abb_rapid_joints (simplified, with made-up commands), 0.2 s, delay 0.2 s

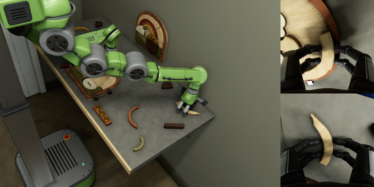R joints 26 44 21 19 149 101 -71, 610 -449 3, 0 0 -100, -97 -25 0, 31, tips 18 -24 131, 18 23 130, -18 24 131, -18 -23 131. L joints -31 -11 47 73 126 140 -33, 423 -11 20, 0 -1 -100, 98 -19 0, 25, tips 18 22 130, 18 -19 130, -18 -23 130, -18 24 130. Torso joints 759. Base. Camera -167 -924 984, 47 51 -72, 80 -59 10
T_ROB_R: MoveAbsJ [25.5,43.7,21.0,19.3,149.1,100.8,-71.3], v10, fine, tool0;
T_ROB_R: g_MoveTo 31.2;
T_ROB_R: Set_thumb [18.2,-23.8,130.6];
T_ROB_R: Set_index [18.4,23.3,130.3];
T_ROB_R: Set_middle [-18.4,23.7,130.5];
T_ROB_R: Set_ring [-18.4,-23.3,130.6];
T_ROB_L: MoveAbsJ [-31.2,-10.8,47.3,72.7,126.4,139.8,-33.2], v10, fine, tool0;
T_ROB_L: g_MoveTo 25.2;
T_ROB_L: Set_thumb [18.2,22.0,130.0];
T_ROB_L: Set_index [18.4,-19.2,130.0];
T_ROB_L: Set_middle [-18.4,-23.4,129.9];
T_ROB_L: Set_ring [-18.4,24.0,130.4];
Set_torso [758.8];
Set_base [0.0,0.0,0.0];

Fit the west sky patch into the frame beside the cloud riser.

T_ROB_R: MoveAbsJ [25.5,44.1,20.3,19.2,149.3,100.3,-71.0], v20, fine, tool0;
T_ROB_R: g_MoveTo 18.5;
T_ROB_R: Set_thumb [18.2,-17.9,130.5];
T_ROB_R: Set_index [18.4,15.9,130.3];
T_ROB_R: Set_middle [-18.4,16.3,130.5];
T_ROB_R: Set_ring [-18.4,-15.8,130.6];
T_ROB_L: MoveAbsJ [-31.4,-9.9,46.1,72.2,127.5,138.4,-33.0], v30, fine, tool0;
T_ROB_L: g_MoveTo 9.9;
T_ROB_L: Set_thumb [18.2,19.2,128.9];
T_ROB_L: Set_index [18.4,-13.1,127.7];
T_ROB_L: Set_middle [-18.4,-15.9,126.9];
T_ROB_L: Set_ring [-18.4,15.8,127.4];
Set_base [0.2,0.0,0.0];
